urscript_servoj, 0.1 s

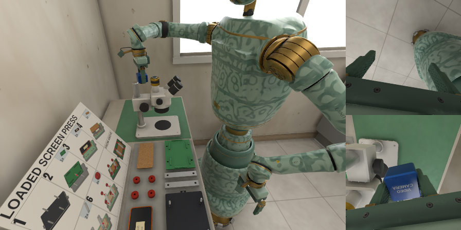R joints 101 44 -89 104 129 -112 -91, 488 -199 1000, 1 1 -100, 13 -99 -1, 50. L joints -36 45 -15 115 40 -70 52, 137 337 624, 0 0 -100, 0 -100 0, 110. Torso joints 305. Base. Camera 536 637 1340, -20 -80 -57, -97 25 -2
servoj([1.7567, 0.7638, -1.5450, 1.8129, 2.2486, -1.9566, -1.5824]) # right
rq_move(140) # right
servoj([-0.6206, 0.7844, -0.2668, 2.0127, 0.7002, -1.2181, 0.9146]) # left
rq_move(0) # left
set_torso([0.305])
set_base([0.000, 0.000, 0.0000])

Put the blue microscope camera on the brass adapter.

servoj([1.7747, 0.7175, -1.4607, 1.8157, 2.3631, -2.0882, -1.9436]) # right
rq_move(163) # right
servoj([-0.6211, 0.7848, -0.2667, 2.0125, 0.7000, -1.2170, 0.9142]) # left
set_base([0.000, 0.000, 0.0001])
